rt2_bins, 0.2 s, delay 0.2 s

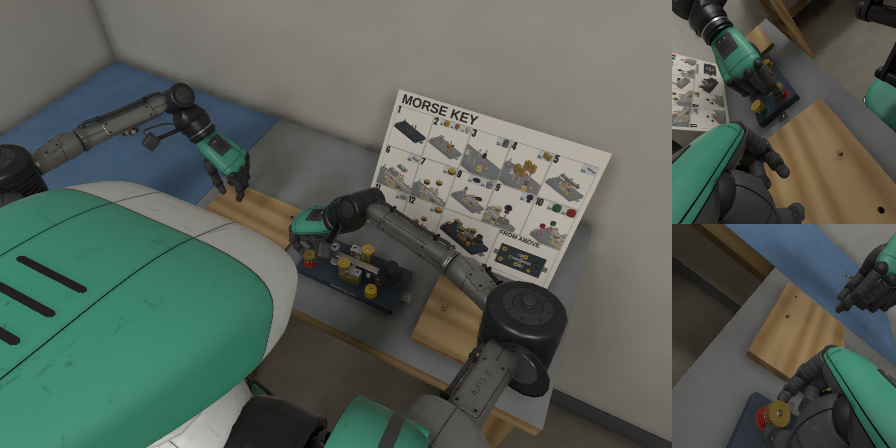R 462 87 49, 0 0 -100, 6 100 0, 13, tips 16 27 124, 15 66 125, 7 45 70, -10 41 62, -22 41 56. L 502 300 93, 0 0 -100, 6 100 0, 15, tips 15 -25 124, 15 -68 126, 6 -43 74, -10 -40 66, -21 -39 59. Base. Camera -45 -220 849, 58 28 -77, 44 -90 1

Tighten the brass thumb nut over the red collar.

0 128 128 128 128 128 128 227 118 132 128 137 124 128 128 128 128 128 128 128 128 128 128 128 128 128 128 128 128 215 128 128 128 128 128 128 128 128 128 128 128 128 128 128 128 128 128 128
